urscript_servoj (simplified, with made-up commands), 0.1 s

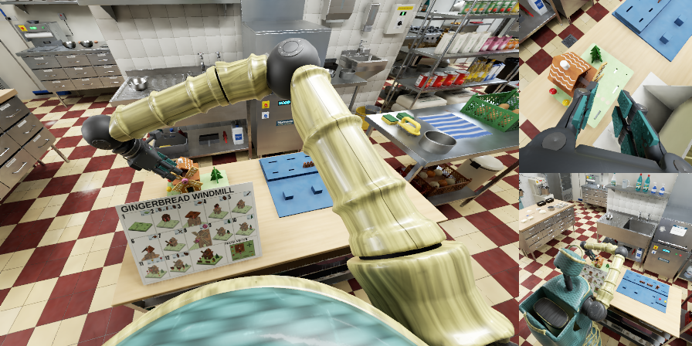R joints 111 -5 74 92 96 94 -28, 646 240 1100, 28 -36 -89, -85 -53 -5, 36. Torso joints 715. Base. Head -8 45. Camera 130 -11 1565, 70 -10 -71, -14 -99 0
servoj([1.9399, -0.0889, 1.2905, 1.6064, 1.6685, 1.6456, -0.4953])
rq_move(173)
set_torso([0.715])
set_base([0.000, 0.000, 0.0000])
set_head([-0.1363, 0.7885])

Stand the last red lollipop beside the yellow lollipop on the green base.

servoj([1.9606, 0.0305, 1.2974, 1.7018, 1.7140, 1.6645, -0.4053])
set_base([0.000, 0.000, -0.0001])
set_head([-0.1378, 0.7884])
